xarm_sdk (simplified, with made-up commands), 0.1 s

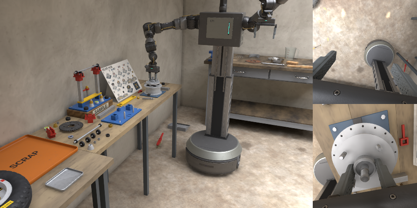R 396 -487 125, 0 0 -100, 0 -100 0, 41. L 449 374 541, 0 0 -100, 0 -100 0, 110. Base. Camera 2536 504 785, -85 -38 -35, -41 91 0
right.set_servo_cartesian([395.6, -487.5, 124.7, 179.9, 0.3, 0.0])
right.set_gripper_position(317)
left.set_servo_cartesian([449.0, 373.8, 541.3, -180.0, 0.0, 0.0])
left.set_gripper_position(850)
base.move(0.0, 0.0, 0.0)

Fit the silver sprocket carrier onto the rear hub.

right.set_servo_cartesian([395.7, -487.5, 115.4, 179.9, 0.3, 0.0])
right.set_gripper_position(239)
left.set_servo_cartesian([448.9, 374.0, 541.2, -180.0, 0.0, 0.0])
base.move(-0.1, 0.0, 0.0)
